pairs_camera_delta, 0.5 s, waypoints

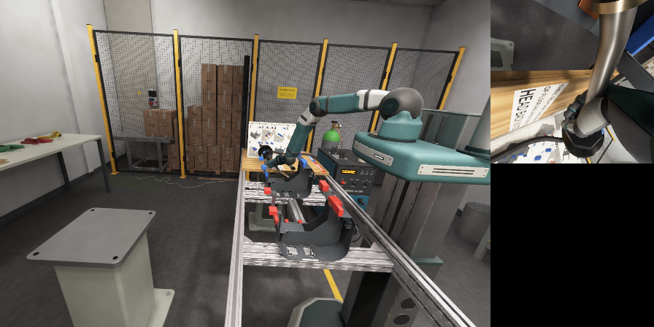R 194 -22 1434, 12 -28 95, -87 43 23, 7, tips 15 36 124, 21 52 124, 6 64 128. Base. Camera 517, 5 -94 -34

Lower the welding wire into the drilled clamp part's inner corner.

position x=-2 y=-11 z=-2 rotation rx=-0.4 ry=-0.1 rz=+1.5 grip=-7 thumb thumb_x=+0 thumb_y=+1 thumb_z=+0 index index_x=+0 index_y=+1 index_z=+0 middle middle_x=-2 middle_y=-8 middle_z=-3 | base forward=+0 left=+0 turn_left=+0.0
